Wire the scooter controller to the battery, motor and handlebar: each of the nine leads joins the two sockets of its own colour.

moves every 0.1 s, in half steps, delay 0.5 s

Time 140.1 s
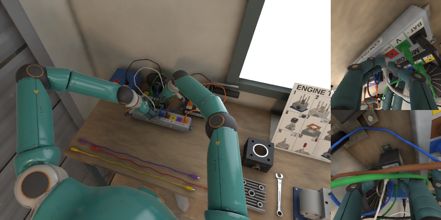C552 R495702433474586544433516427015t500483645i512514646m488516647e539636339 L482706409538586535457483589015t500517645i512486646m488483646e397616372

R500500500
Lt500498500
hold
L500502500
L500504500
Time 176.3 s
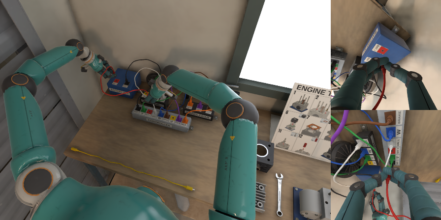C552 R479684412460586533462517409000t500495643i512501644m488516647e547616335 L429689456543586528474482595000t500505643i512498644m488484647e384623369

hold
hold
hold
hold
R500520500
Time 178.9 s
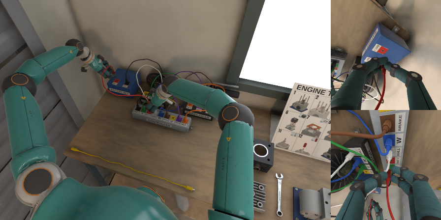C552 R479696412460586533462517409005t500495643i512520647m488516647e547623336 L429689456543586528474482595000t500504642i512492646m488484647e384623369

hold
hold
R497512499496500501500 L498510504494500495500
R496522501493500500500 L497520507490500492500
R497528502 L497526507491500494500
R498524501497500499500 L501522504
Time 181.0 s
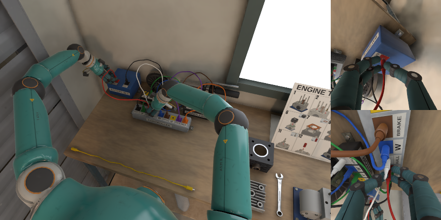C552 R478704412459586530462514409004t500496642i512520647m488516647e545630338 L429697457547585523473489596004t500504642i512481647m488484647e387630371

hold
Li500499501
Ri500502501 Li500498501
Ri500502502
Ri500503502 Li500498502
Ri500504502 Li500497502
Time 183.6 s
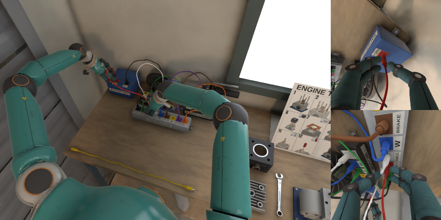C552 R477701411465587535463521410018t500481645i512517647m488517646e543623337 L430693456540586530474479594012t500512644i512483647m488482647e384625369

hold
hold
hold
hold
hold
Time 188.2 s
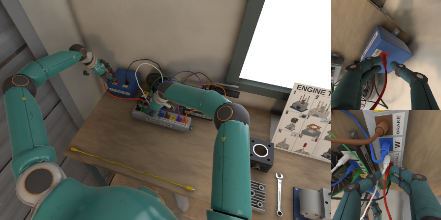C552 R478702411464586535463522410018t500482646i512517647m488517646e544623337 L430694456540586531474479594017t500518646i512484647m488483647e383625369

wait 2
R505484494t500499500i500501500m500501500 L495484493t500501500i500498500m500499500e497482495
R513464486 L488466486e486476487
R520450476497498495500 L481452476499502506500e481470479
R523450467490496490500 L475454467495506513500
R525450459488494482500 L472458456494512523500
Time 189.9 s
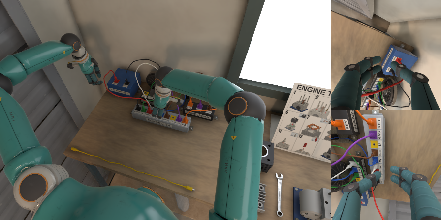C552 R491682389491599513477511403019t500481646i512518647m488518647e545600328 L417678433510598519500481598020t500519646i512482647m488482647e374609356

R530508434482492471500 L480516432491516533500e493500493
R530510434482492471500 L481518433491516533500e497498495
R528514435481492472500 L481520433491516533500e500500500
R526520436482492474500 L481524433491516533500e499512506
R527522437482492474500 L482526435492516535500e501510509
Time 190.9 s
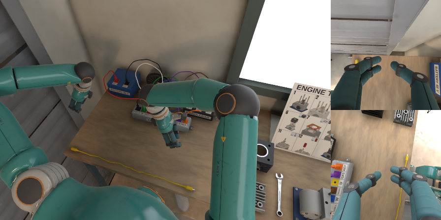C552 R509684353542589483492485401019t500481646i512518647m488518647e536593325 L403684396454588512536506593020t500519646i512482647m488482647e369610353

R521548449482492471500 L487548446493516532500
R518552456482492474500 L488552455493516532500
R515550465484492477500 L489550464493514529500
R511544478488494482500e459552514 L493544473493510522500
R507536485493496486500 L496534483496508515500
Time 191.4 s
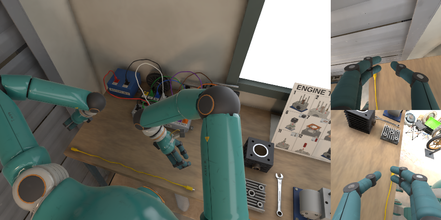C552 R516693336564572473494469405019t500481646i512518647m488518647e526599329 L398693379431571517546525585020t500519646i512482647m488482647e377612360

R502520492495498493500 L497520492498504508500
R501506497
hold
hold
hold
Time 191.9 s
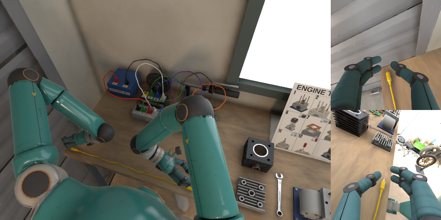C552 R521706326580552469492458410019t500481646i512518647m488518647e515614334 L394705369418552523548542577020t500519646i512482647m488482647e394622372

hold
hold
R500498500 L500498500
hold
hold
hold
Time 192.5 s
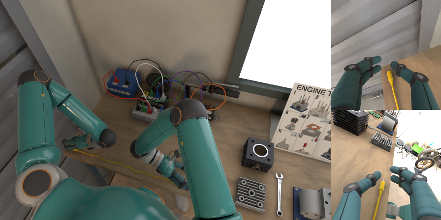C552 R521707326581550469492456410019t500481646i512518647m488518647e514615335 L394707368417550524548543577020t500519646i512482647m488482647e394623373

R492510498t500502500i500499500m500499500 L504512495t500497499i500502499m500502499
R485522496502500499500t500506498i500495499m500496499 L509524489t500494498i500504499m500505499
R487532495t500503499i500498499m500498499 L510532486500502500500t500498499i500501499m500502499e532528515
R489536495t500506498i500495499m500495499 L508536490t500495498i500503499m500504499e533528513
R493536497t500498501i500501501m500500501 L505534494t500502501i500500501m500499501e524528510
R496532498m500501501 L502532496
R497526499 L500526500500500500500m500498501
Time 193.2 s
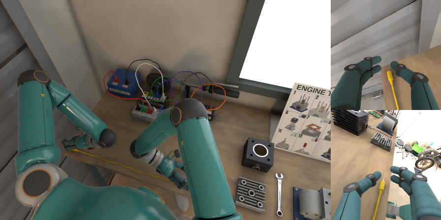C552 R520708325581550469492457410018t500482645i512517647m488518647e513617335 L395708367417550524548543577018t500518645i512483646m488483646e396625374

R500520500i500501500 L500520500
R500512500 L499512498
hold
Rt500495502 L499510496t500505502
Rt500494503 Lt500506503
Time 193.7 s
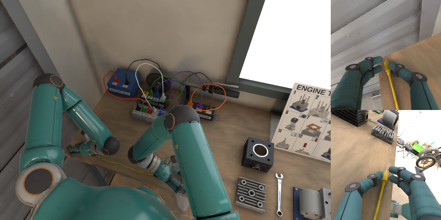C552 R517717324581550469492457410014t500484645i512515647m488515647e510625336 L396717365417550524548543576014t500516645i512484647m488485647e402632377

Rt500499502i500496500m500496500 Lt500501503i500505500m500505500
R499512496t500501502i500495500m500495500 L498512494t500499502m500506500
R499514496t500502502i500495500m500495500 L497514495t500498502i500506500
R499514496t500496502i500495500m500500499 L497516495t500503501i500506499m500501499
R498516494i500495500m500500499 L497516495i500506500
Ri500495500 L495516493496500498500i500505500
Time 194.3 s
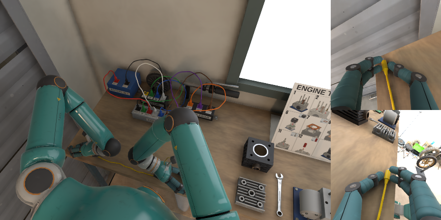C552 R518718325582549469492458410012t500487644i512516647m488516647e510626336 L396718366417549525548542577011t500513644i512484647m488484647e403633377

Ri500495500 L495516493t500500501i500502499m500506498
Rt500505499i500493497m500491497 Lt500489496i500509495m500514495
Rt500514493i500487492m500482493 Lt500480489i500516490m500522490
Rt500522487i500482488m500476489 Lt500478487i500517490m500525489
Ri500485491
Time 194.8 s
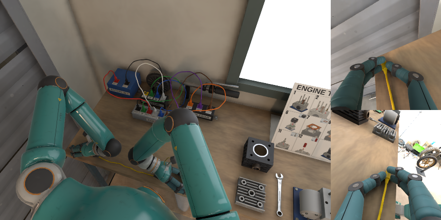C552 R518719325582549470491458410003t500492643i512508647m488516647e510627336 L397719366416549526548542577002t500508643i512493647m488485647e404634377

Ri500486492 Lm500525489
Rt500518489m500476490 Li500513493
R497510495 L498512494
R493492497e498484497 L502496496
R493470500505502507500e505460494 L507476500500496490500
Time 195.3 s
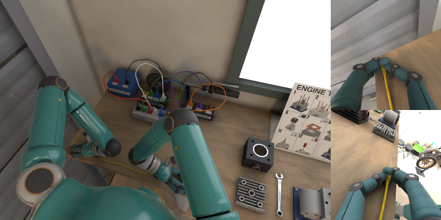C552 R518719325582549469492457410000t500496641i512501643m488516646e510627336 L396719366416548525548544576000t500504642i512500643m488485646e404634377

R497448507511504512500t500516491i500488494m500477490e526434492 L511456512502494482500
R499440513514506520500t500510495i500493497m500482493e544418489 L516448523502492474500t500485492i500509495m500521491
R501440516515508526500t500505498i500497499m500487495e558414482 L516448530500490471500t500491496i500505498m500517494e462464480
R503434522518510529500t500504499i500497499m500488496e568412475 L519446538500488468500t500494497i500502499m500514495e423440451
R505436528516510530500t500505498e577422471 L517450546499488464500t500494497e420448443
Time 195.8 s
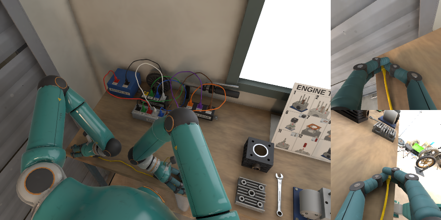C552 R517717325580551469492457410000t500497641i512500643m488516647e510624336 L397717366417551524549543576000t500504642i512500643m488485647e402631377

R506438530515510529500t500507497i500496498e578430466 L516454547499488464500m500513495
R508436533518510529500 L517452549501488466500
R510440532516510527500e594458464 L517458549499488467500
R512442535516510527500e602474464 L518460551499488467500
R516444537518510529500 L517462554502488467500
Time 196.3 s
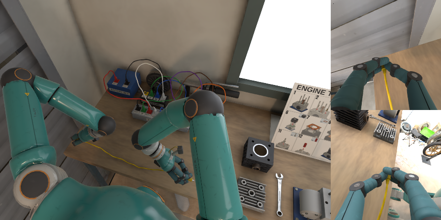C552 R517700330564572473494470405000t500495643i512502644m488516647e527601330 L402704374433572517551529581000t500505643i512499644m488485647e383615365

R516444540518508529500 L516462555502488467500
R516444540516508527500 L516464555501488466500
R517448542516510527500 L516466555501488466500
R518448544518510529500e563494454 L517468556501488466500
R518450544518508529500e557498456 L517470556501488466500
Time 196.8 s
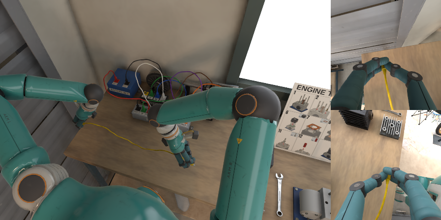C552 R520683340539590482491485402000t500495643i512502644m488516647e552589319 L408692388458590510547513587000t500505643i512499644m488485647e369612354

R519452545518510529500e553504461 L517470556501488466500
R518454548518510529500e549510466 L518472558501488466500
R520454550518510529500e546514468 L519474560501488466500
R518458551518508529500e541518474 L521478558501488466500
R518460551518508529500e536518478 L522478557501488466500
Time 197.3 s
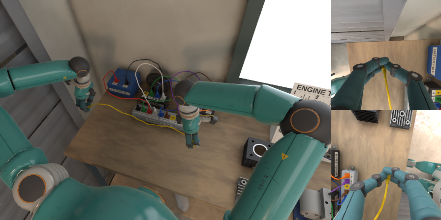C552 R524668352512599496485498401000t500495643i512502644m488516647e570587306 L414683403488599506538499592000t500505643i512499644m488485647e365612351

R517462554518510529500e532518483 L522480557501488466500
R517464556518510529500e528522488 L525482558502488467500
R512468560518510529500e523522494 L530484557502488467500
R510476564516510527500e517524503 L535490554502488467500
R498482572515508521500e501522523 L546490556501490473500
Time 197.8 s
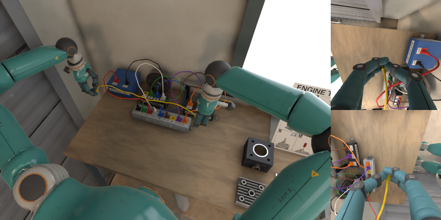C552 R528655366485598513475509404000t500495643i512502644m488516647e581591298 L420676419520598506525489596000t500505643i512499644m488485647e368613353

R487498580510504515500e483522543 L556498556499492481500
R464518578506502508500e465518558 L572508552500496490500
R448544570e455520565 L583522543
R438558550t500511495i500493497m500485495e455518558 L589530526
R436572534t500513493i500491495m500483493e461522549 L590540511
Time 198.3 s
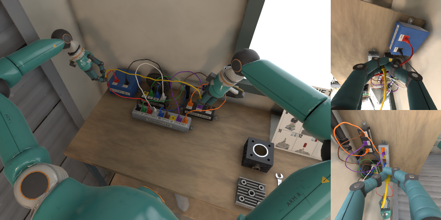C552 R531647384464588530464516408000t500495643i512502644m488516647e586597299 L430671435546588510510484598000t500505643i512499644m488485647e374615360

R440582522t500516491i500489494m500480492e468526542 L584550498
R447584515t500510495i500493497m500485494e472526536 L578558493
R460582506t500507497i500496498m500487495 L562562491
R472578502 L546562490
R484564499i500495498 L526554492
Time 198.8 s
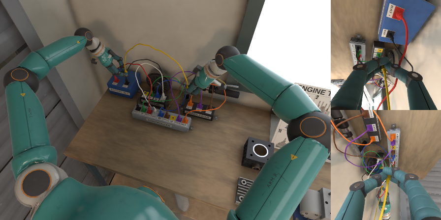C552 R517659400461586532462516409000t500496642i512501644m488516648e575602315 L453678444550586511508483598000t500505643i512499644m488485647e391619371

R493548497e494512509 L514544495
R498526497e495504506 L504524499
hold
R500500500
hold
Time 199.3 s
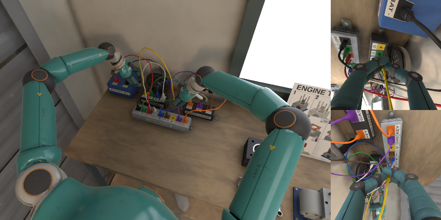C552 R507680402460586532462517409000t500496643i512501644m488516648e570610323 L468694441550586511508483598000t500505643i512499644m488485647e398625375

hold
Rt500509496i500512502
Ri500511501
Ri500511501m500486495
Rt500507496i500512501
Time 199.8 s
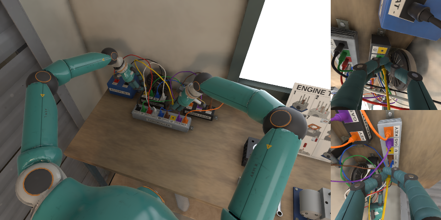C552 R507684402460586532462517409000t500496643i512501645m488516648e570611323 L469697441550586511508483598000t500505643i512499644m488485647e399626375

hold
hold
hold
hold
hold
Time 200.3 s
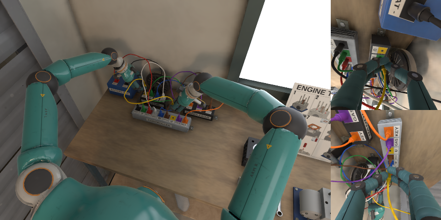C552 R507684402460586532462517409001t500497643i512513646m488517648e570611323 L469697441550586511508483598000t500505643i512499644m488485647e399626375

hold
R500518500
R500538500
R500548500
R501544502
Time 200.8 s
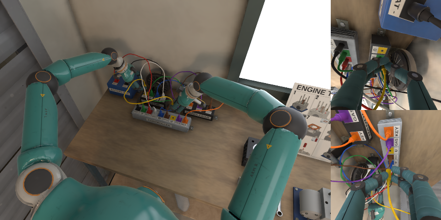C552 R507684402460586532462517409004t500497642i512520647m488517648e570610323 L469697441550586511508483598000t500505643i512499644m488485647e399626375

R500536500
R500526500
R500514500e497502502
hold
hold
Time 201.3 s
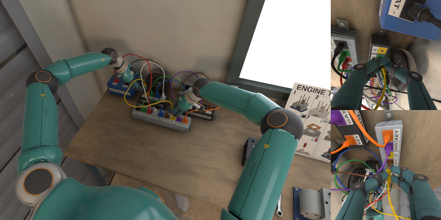C552 R507693402460586532462517409004t500497642i512520647m488517648e570615325 L469697441550586511508483598000t500505643i512499644m488485647e399626375

hold
hold
hold
hold
R502510503496500508500 L498508501496500498500
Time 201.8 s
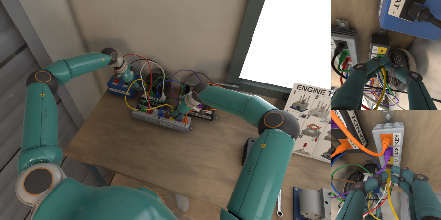C552 R507696402460586532462517409004t500497642i512520647m488517648e570617326 L469697441550586511508483598000t500505643i512499644m488485647e399626375

R506520508493500515500 L497518502493500497500
R506526508492500513500 L499524503493500497500
R502524503 L501520502
R499520498499500503500 L497518499
R499518498 L497516499
R500518500 L501516502
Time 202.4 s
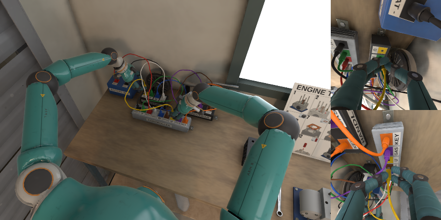C552 R507697402457585531462514409004t500497642i512520647m488517648e571622326 L468698441551586509508485599000t500505643i512499644m488485647e399628375

R500518500 L503516501
R502512499
L499508498t500490495i500506497m500516494
Lt500487493i500508496m500518492
Lt500484492i500510495m500520492
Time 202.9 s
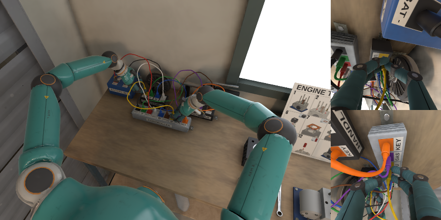C552 R507703403453584529461510408004t500497642i512520647m488516648e572627327 L468703441552585507507487599000t500505643i512499644m488485647e400631376

Lt500482490i500511494m500522490
Lt500479487i500514492m500525488
R500498500 Lm500526488
R500490500e496486501
R500482500 Lt500480488
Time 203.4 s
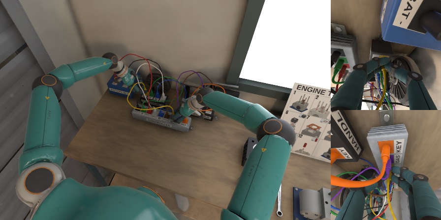C552 R507704403453583529461510408004t500497642i512520647m488516648e572627327 L468704441552585508507487599000t500505642i512499643m488486647e400632376

R500480500
R500484500
hold
hold
hold
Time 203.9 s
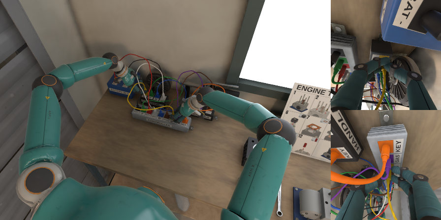C552 R507702403453584529461510408004t500497642i512520647m488516648e572625327 L468704442552585508507487599000t500504642i512501643m488485647e400632376

hold
hold
R499506503497500499500
R499512503496500498500
R499514503
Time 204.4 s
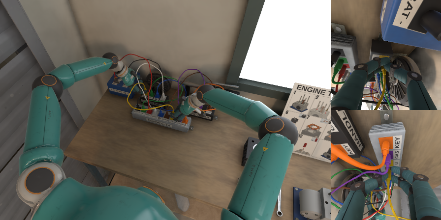C552 R507700403453584529461510408004t500497642i512520647m488516648e572624326 L468704441552585508507487599000t500504642i512501643m488485647e400632376

R501514502
R501516502
R500518500
hold
hold
hold
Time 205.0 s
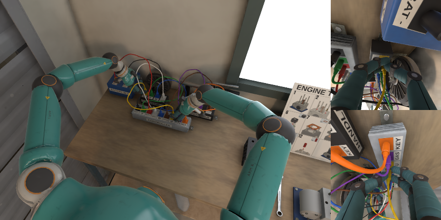C552 R507702403454584527461509408004t500497642i512520647m488516648e571626327 L468704441552585508507487599000t500504642i512501643m488485647e400632376

hold
hold
R502508499
R503510498 L501508502
R503512498 L499516503
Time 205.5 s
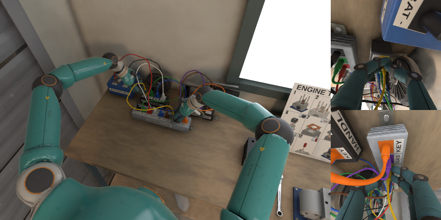C552 R507704403454584528461509408004t500497642i512520647m488516648e571627328 L468704441552585508507487599000t500504642i512501643m488485647e400632376

R503516501 L499524503
R503516501 L499524503
hold
hold
hold
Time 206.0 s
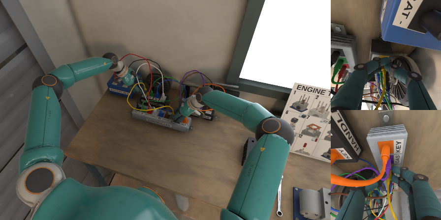C552 R507704403454584528461509408004t500497642i512520647m488516648e572627328 L468704442552585508507486599000t500504642i512501643m488485647e400632376

hold
R501510502t500482504i500497500m500500498 L498512501t500490495i500507497m500514495
R501506502t500479505 L498506501t500500501i500501500m500501500
R501502502t500479504 L498504501t500501500i500499500m500499500
R501494502502500499500t500491502 L497502499t500502500i500498500m500498500
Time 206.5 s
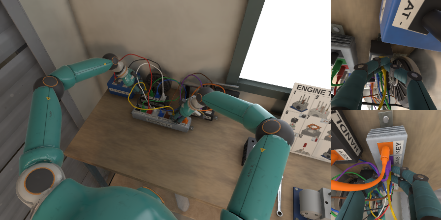C552 R507704403453584528461509408004t500497642i512520647m488516648e572628328 L469705442553585508507486599000t500504642i512501643m488485647e401633377

R499488498505500494500t500502500 L501492497505500504500t500503499i500497499m500497499e497480495
R495484496510500486500t500506499e483454500 L503484493511500505500t500506500i500490500m500496499e494468495
R492480496511500485500e476442497 L503478493511500505500t500508502i500488502m500497499
R492482496510500486500m500500501e473448499 L500482493509500506500t500508503i500489503m500501500
R496490498506500491500t500501500e483470500 L501490494507500503500t500506502i500493502m500503500
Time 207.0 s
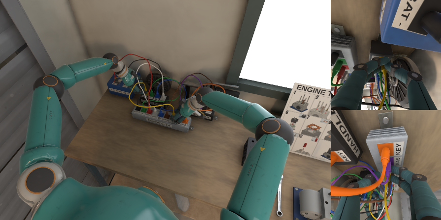C552 R508705403454584527461509408023t500476646i512517647m488517646e572627328 L468705442552585507507487599000t500506643i512499644m488483648e400633376

Re494490499 Li500496501
Lt500502501i500497501
Lm500501500
hold
hold
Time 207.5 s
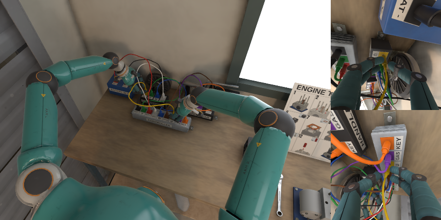C552 R506701402464587534463521409018t500482645i512517647m488517647e567616327 L469701440549586515508479597014t500515645i512486646m488481647e398626375

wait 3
R503502501t500505500i500495500m500494500 L501502502499498503500t500495500i500505500m500505500
R504502502502500499500 L503502501
Rt500505500i500495500m500494500 Lt500495500i500505500m500505500
Rt500505500i500495500m500494500 Lt500495500i500505500m500506500
Rt500505500i500495500m500494500 Lt500495500i500505500m500505500
Rt500505500i500495500m500494500 Lt500495500i500505500m500506500
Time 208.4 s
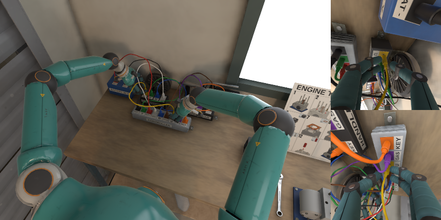C552 R507701402464587535463521409016t500483646i512516647m488516647e567616327 L469701440548586515508479597015t500516646i512484647m488484647e398625375

R498502497t500505500i500495500m500498499 L500502500t500495500i500506500m500506500
R497504495t500505498i500496499m500494498 L497506499t500500499i500506500m500501500
R498508497t500515493i500489495m500486494 L496510501t500500499i500506500m500500499
R500512500t500518490i500487493m500482492 L497512499t500493497i500503498m500507497
R502516499t500519489i500488493m500481491 L498514501t500484493i500508495m500514494
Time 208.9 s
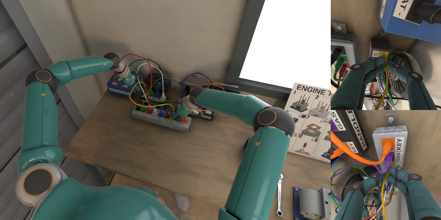C552 R507701403464586535463522410001t500490646i512508647m488508648e567616327 L469701440547587515508479597001t500509646i512492647m488491647e399625375

R504522499t500521488i500489494m500479490 L498518501
R504526499t500522487i500488494m500478489 L498524501t500485493i500507496
R504532499 L497530499t500485493m500515494
R507536500 L496536501t500484492i500507496
R506536501 L496540501t500483492i500508496m500516493
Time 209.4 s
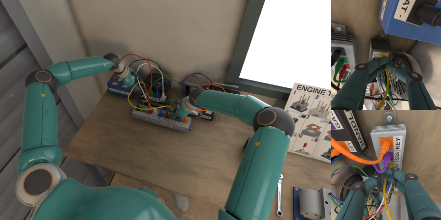C552 R506701402464586536463522410000t500494644i512500644m488508647e566616327 L469702440548586516507478597000t500508645i512499646m488492647e398626375

hold
R507534500 L496534501
Lt500482490i500509495m500518492
hold
R507532500t500521488i500490494 L496530501t500481490
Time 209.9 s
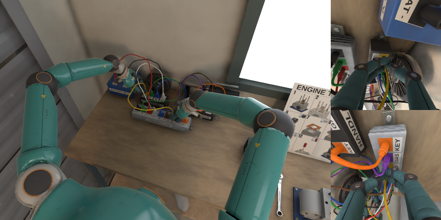C552 R506703402463585537463523410000t500495644i512499643m488508647e567617328 L469703441549586516507478597000t500506645i512500645m488491647e398627375

R506520498t500514492i500496497m500485493 L496520501t500488494i500503498m500512495
R506508498t500499498i500508501m500498497 L497508499t500501499i500492501m500501498
R504504499t500489501i500516503m500508499 L497506499t500510501i500484502m500493499
R504502499t500488502i500516503m500509500 L497504499t500512501i500485502m500492499
R501496502t500488503i500513503m500509501 L497500499t500512501m500491500
R497492502t500494501i500506501 L500496500t500506501
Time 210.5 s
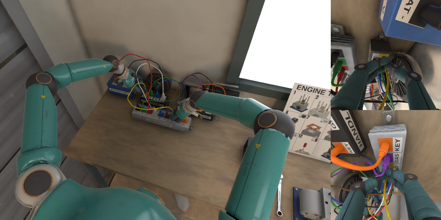C552 R506703402463585537463523410000t500494644i512499643m488508647e567617327 L469703441549585516507478597000t500506645i512500644m488491647e398627375

R497494502t500499500i500502500m500502500 L500494500t500501500m500498500
Rm500499500 L502496499m500501500
Rm500499500 Lt500498500
L500502500t500499500
hold
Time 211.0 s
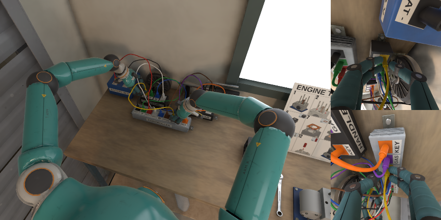C552 R507702402464586535463522410017t500482646i512516647m488516647e567617327 L469703441548587515508479597017t500518645i512485646m488484646e398626375

hold
hold
hold
hold
R499504498
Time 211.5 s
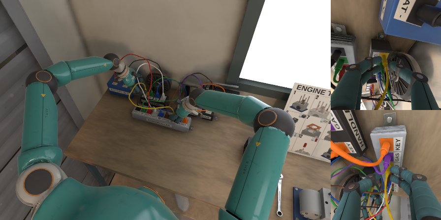C552 R506702402464586535463522410018t500482645i512517646m488517647e567616327 L469702441547587515508479597017t500518646i512484647m488484646e398626375

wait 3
R507482495t500491500i500509500m500509500 L494486499t500508500i500491500m500491500
R512462489t500483500i500517500m500517500e511474485 L488468496498500501500t500517500i500483500m500483500
R518442480496504498500t500480500i500520500m500520500 L481450494496500508500t500520500i500480500m500480500
R527434469492508496500 L476440490494500516500i500485500
R538430457491508494500e526442453 L465434485491500523500m500492500
